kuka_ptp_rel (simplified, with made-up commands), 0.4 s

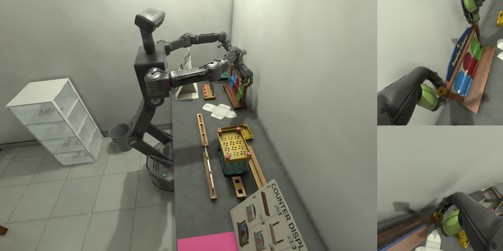R joints 92 -1 -96 55 59 -97 104, 619 -29 207, 0 -1 -100, 65 -76 0, 21, tips 14 29 124, 24 64 126, 6 64 125, -10 42 58, -22 41 53. L joints 77 50 -70 78 86 -61 -10, 608 269 209, 0 -1 -100, -83 56 0, 20, tips 16 -28 124, 23 -63 125, 6 -64 125, -10 -41 57, -22 -41 51. Torso joints 449. Base. Camera 188 -1118 925, 1 72 -69, 99 -9 -8

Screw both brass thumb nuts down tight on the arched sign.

R: PTP_REL {A1 -0.40, A2 -2.40, A3 0.01, A4 -4.36, A5 0.26, A6 -1.93, A7 2.58}
R: GRIP(29.2)
R: SET_thumb({thumb_x -3.2, thumb_y -13.4, thumb_z 1.9})
R: SET_index({index_x 1.2, index_y 9.5, index_z 0.9})
R: SET_middle({middle_x 0.1, middle_y 8.7, middle_z 1.0})
R: SET_ring({ring_x 0.2, ring_y -1.1, ring_z 0.1})
R: SET_little({little_x -0.4, little_y 0.6, little_z 0.0})
L: PTP_REL {A1 0.30, A2 -0.53, A3 -0.24, A4 -2.38, A5 4.31, A6 -0.61, A7 -7.96}
L: GRIP(27.7)
L: SET_thumb({thumb_x 2.0, thumb_y 9.1, thumb_z 1.1})
L: SET_index({index_x 0.4, index_y -6.9, index_z 0.7})
L: SET_middle({middle_x -0.3, middle_y -9.3, middle_z 1.1})
SET_torso({t1 1.8})
